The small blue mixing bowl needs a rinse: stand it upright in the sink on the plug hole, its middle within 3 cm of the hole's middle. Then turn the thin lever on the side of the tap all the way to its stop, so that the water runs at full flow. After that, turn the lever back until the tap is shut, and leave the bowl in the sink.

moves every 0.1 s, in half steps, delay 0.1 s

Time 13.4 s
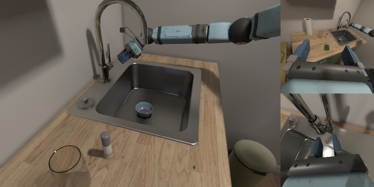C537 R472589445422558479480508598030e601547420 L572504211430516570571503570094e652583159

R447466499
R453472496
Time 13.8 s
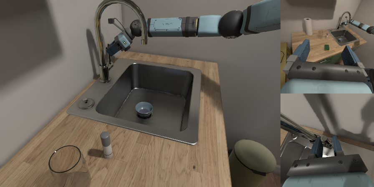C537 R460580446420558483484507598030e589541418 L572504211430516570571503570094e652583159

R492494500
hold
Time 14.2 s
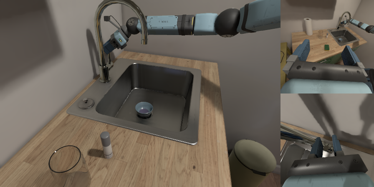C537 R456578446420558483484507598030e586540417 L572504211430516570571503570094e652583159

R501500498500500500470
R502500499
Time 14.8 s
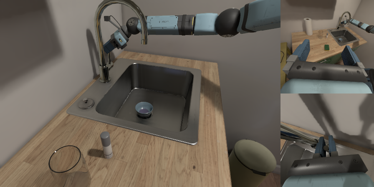C537 R456578446420558483484506598012e586540417 L572504211430516570571503570094e652583159

hold
R507500496500500508500
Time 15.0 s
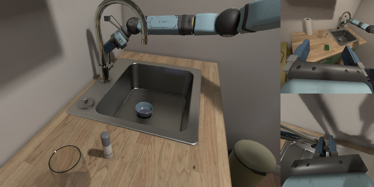C537 R456578446420558483484506598012e586540418 L572504211430516570571503570094e652583159

R512498493504500516500
R521498491508500527500e546554491
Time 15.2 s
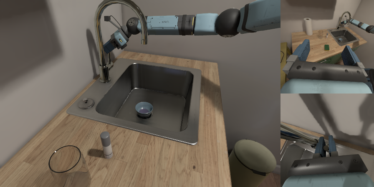C537 R457578446420557484484505599012e587540418 L571504211430516570571502570094e652583159

R526498488509500535500e553574481
R528500489511500538500
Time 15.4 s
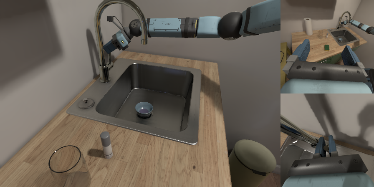C537 R458578445415551485483501599012e591544417 L572504211430516570571503570094e652583159

R528502489511500538500
R528504489511500538500
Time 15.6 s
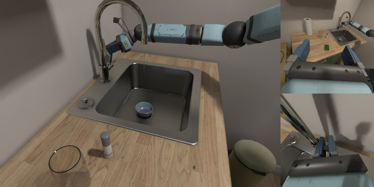C537 R461578445409539487483495598012e597552415 L572504211430516570571503570094e652583159

R528506489510500540500
R528508489510500540500
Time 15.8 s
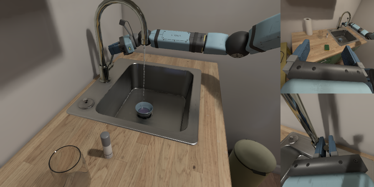C537 R464578444405528488484488598012e600560410 L571504211430516570571502570094e652583159

R525510490511500538500
R523512491509502535500
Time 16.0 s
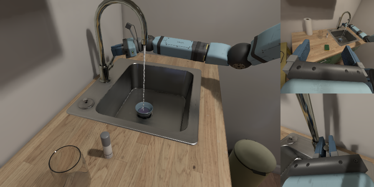C537 R467579443402515488486482597012e601569402 L572504211430516570571502570094e652583159

R520512493508502533500
R516510494505502528500
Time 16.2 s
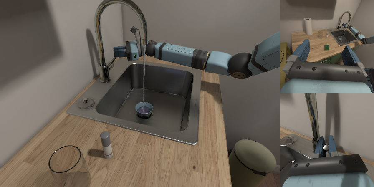C537 R469580442401503488488476596012e600575395 L572504211430516570571503570094e652583159

R514510495503502521500
R514510495506502518500
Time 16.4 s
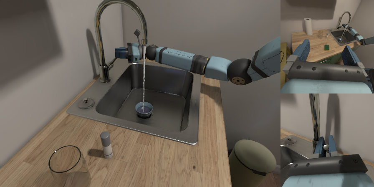C537 R470580442401496488490475596013e598578391 L572504211430516570571502570094e652583159

hold
hold
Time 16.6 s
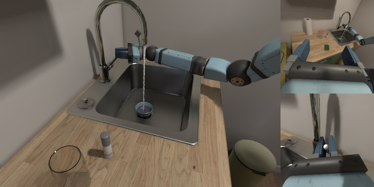C537 R470580442401493487490474596012e597578389 L572505211430516570571502570094e652583159

R507508496503504503500
R502506499500504494500
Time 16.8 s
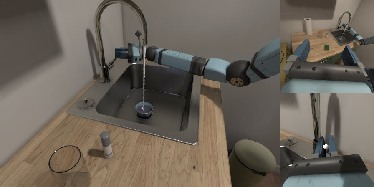C537 R470580442401492487490474596012e597578389 L572505211430516570571502570094e652583159

R496502501497504481500
R486496505492504467500
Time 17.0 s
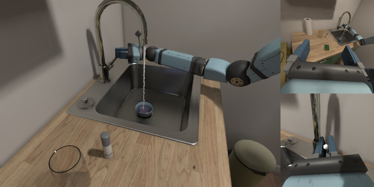C537 R470580442401492487490474596012e597578389 L572504211430516570571503570094e652583159

R480494507488502458500
R478494507489502456500
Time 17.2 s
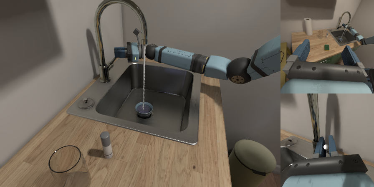C537 R469579442401500488488478597012e599576394 L572504211430516570571503570094e652583159

R478496505490500458500
R478498505490500458500
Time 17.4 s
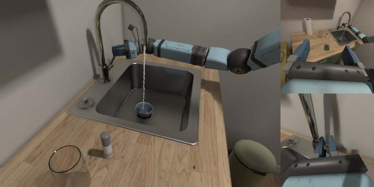C537 R466578443402513488486484598012e600569402 L572504211430516570571503570094e652583159

R476500504488500458500
R476502504489500456500e468410554
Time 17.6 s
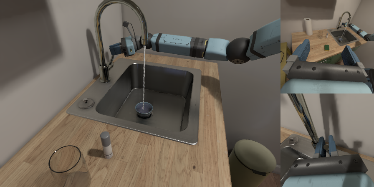C537 R464578444404525488485490598012e600561409 L572504211430516570571503570094e652583159

R476504504489498456500e456414540
R476504504488498458500
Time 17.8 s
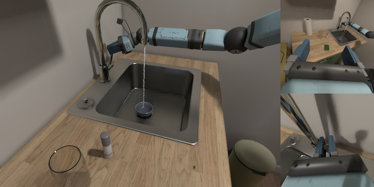C537 R461578445408537487484496599012e596553414 L572504211430516570571503570094e652583159

R478506505490498460500
R481506503491500463500
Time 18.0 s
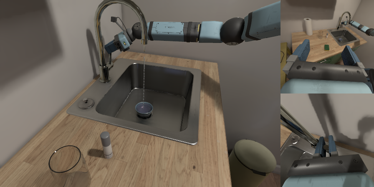C537 R458578445414548485483502599012e591546417 L572504211430516570571503570094e652583159

R485506502492500469500
R500500500500500500500
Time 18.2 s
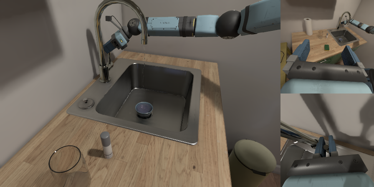C537 R457578446418555483483506598012e587541417 L572504211430516570571503570094e652583159

hold
hold
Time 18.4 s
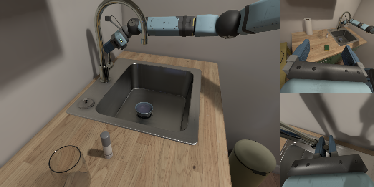C537 R457578446419556483483506598012e587541417 L572504211430516570571503570094e652583159

R498500499
hold
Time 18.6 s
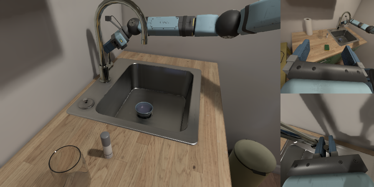C537 R457578446419556483483506598012e587541417 L572504211430516570571503570094e652583159

R498500499500500500519
hold
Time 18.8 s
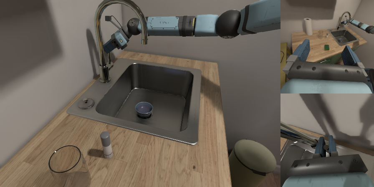C537 R457578446419556483483506598012e587541417 L572504211430516570571503570094e652583159

hold
hold
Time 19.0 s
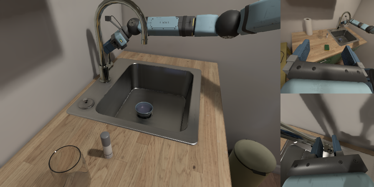C537 R456578446419556483483506598031e586541417 L572504211430516570571503570094e652583159

hold
hold
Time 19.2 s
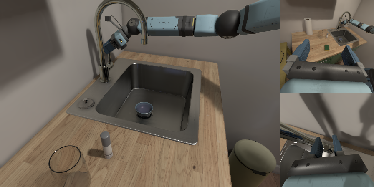C537 R456578446419556483483506598031e586541417 L572504211430516570571503570094e652583159

R516492502
R532480504
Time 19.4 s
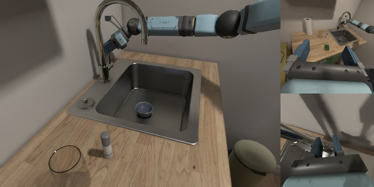C537 R456578446419556483483506598031e586541417 L572504211430516570571503570094e652583159

R549466509
R562456510
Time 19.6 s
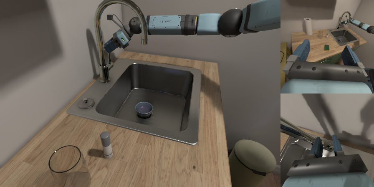C537 R460576447419556483483506598031e591540420 L571504211430516570571502570094e652583159

R565454511
R559458511
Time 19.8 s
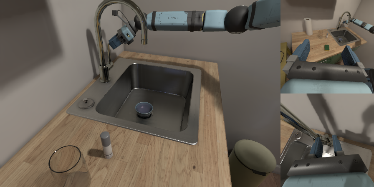C537 R467571448419556483484506598031e599538424 L572504211430516570571503570094e652583159

R545468510
R530480506
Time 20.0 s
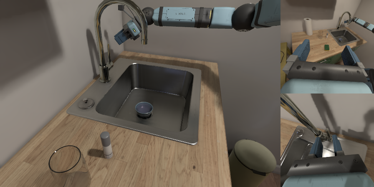C537 R473566449419555483484506598031e606537426 L572504211430516570571503570094e652583159

R514490504
hold
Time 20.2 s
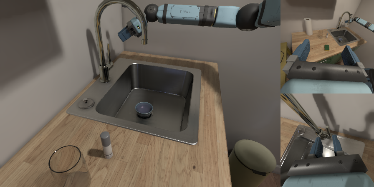C537 R477564450419556483483506598031e610537427 L572504211430516570571503570094e652583159

hold
hold
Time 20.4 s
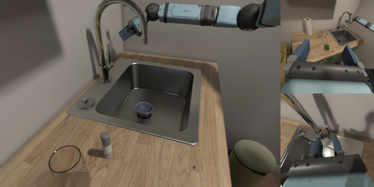C537 R478563450419556483483506598031e610537427 L572504211430516570571503570094e652583159

hold
hold
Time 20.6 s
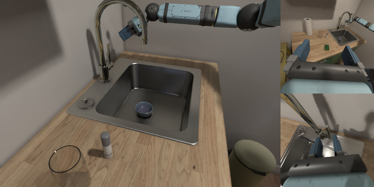C537 R477563450419556483483506598031e610537427 L572504211430516570571503570094e652583159

hold
hold
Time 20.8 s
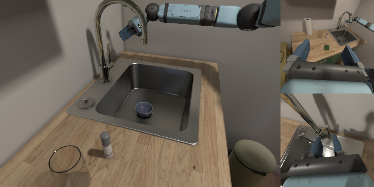C537 R477563450419556483483506598031e610537427 L572504211430516570571503570094e652583159

R499500498
hold
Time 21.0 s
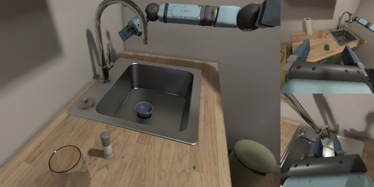C537 R477563450419556483483506598031e610537427 L572504211430516570571503570094e652583159

hold
hold
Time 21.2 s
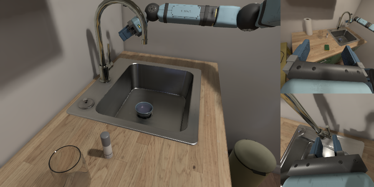C537 R477563450419556483483506598031e610537427 L572504211430516570571503570094e652583159

R500500500500500500540
R500500500500500500540
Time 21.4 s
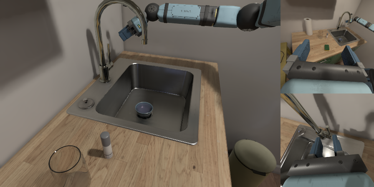C537 R477563450419556483483506598031e610537427 L572504211430516570571503570094e652583159

R500500500500500500540
R500500500500500500535
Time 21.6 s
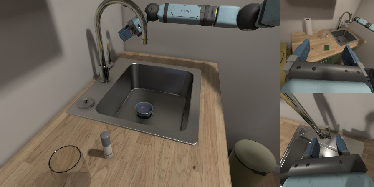C537 R477563450419556483483506598059e610537427 L572504211430516570571503570094e652583159

hold
hold
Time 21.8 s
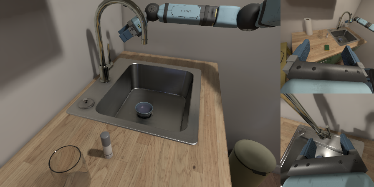C537 R477563450419556483483506598078e610537427 L572504211430516570571503570094e652583159

hold
hold
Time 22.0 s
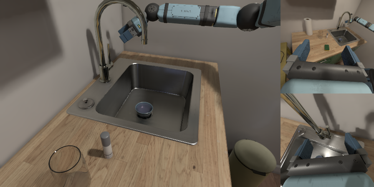C537 R477563450419556483483506598094e610537427 L572504211430516570571503570094e652583159

hold
hold
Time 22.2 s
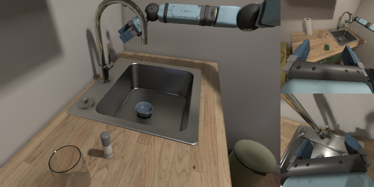C537 R477563450419556483483506598094e610537427 L572504211430516570571503570094e652583159

hold
hold
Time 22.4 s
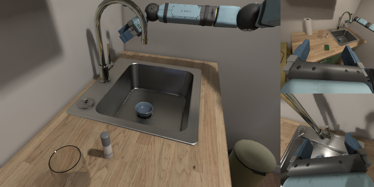C537 R477563450419556483483506598094e610537427 L572504211430516570571503570094e652583159

R501500502
hold
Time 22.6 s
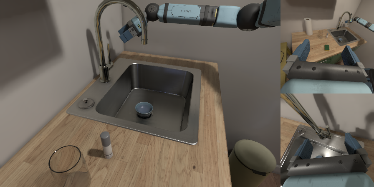C537 R477563450419556483483506598094e610537427 L572504211430516570571503570094e652583159

hold
hold
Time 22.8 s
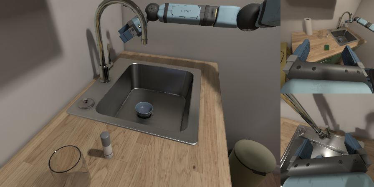C537 R477563450419556483483506598094e610537427 L572504211430516570571503570094e652583159

hold
hold
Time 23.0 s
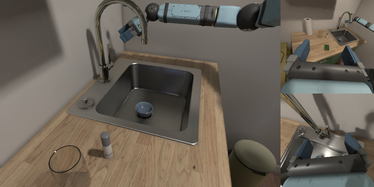C537 R477563450419556483483506598094e610537427 L572504211430516570571503570094e652583159

hold
hold
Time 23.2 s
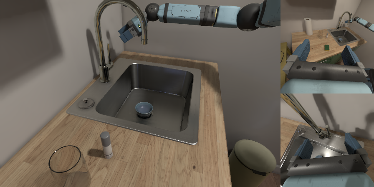C537 R477563450419556483483506598094e610537427 L572504211430516570571503570094e652583159

hold
hold
